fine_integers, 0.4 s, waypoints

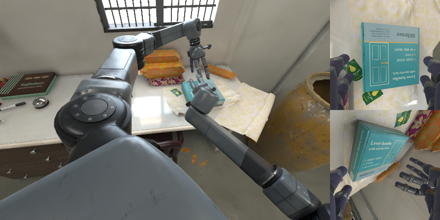R 584 398 929, 65 51 -56, -13 80 59, 151, tips 22 -86 176, 22 87 176, -22 87 176, -22 -84 177. L 701 546 920, 12 -33 -94, -43 -87 26, 151, tips 22 87 176, 22 -83 178, -22 -79 179, -22 88 176. Camera 94 64 1430, 37 53 -77, 82 -57 0
58419,39818,92896,1300,22832,8079,15130,2208,-8625,17643,2211,8726,17604,-2211,8728,17604,-2211,-8397,17743,70145,54602,91973,27589,-5935,2694,15108,2211,8750,17598,2211,-8278,17803,-2211,-7899,17908,-2211,8807,17623

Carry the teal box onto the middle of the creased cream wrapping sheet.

56390,37571,97696,1179,22835,8132,15130,2217,-8690,17612,2211,8718,17607,-2211,8718,17607,-2211,-8708,17651,67911,55907,97173,27576,-5800,2695,15113,2211,8759,17590,2211,-8711,17636,-2211,-8762,17624,-2211,8818,17621
